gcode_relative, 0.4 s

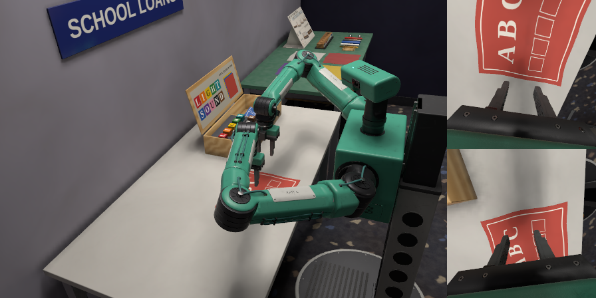R 459 -41 133, 0 0 -100, -100 2 0, 47. L 447 180 133, 0 1 -100, -100 -2 0, 48. Base. Camera 14 1220 961, 39 -76 -52, -91 -42 -7

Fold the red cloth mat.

T1 G91 G1 X-6.4 Y12.1 Z-1.6 A-0.1 B0.1 C2.0 S47.0
T2 G91 G1 X-2.8 Y-3.3 Z-0.2 A-0.5 B-0.1 C0.5 S47.9
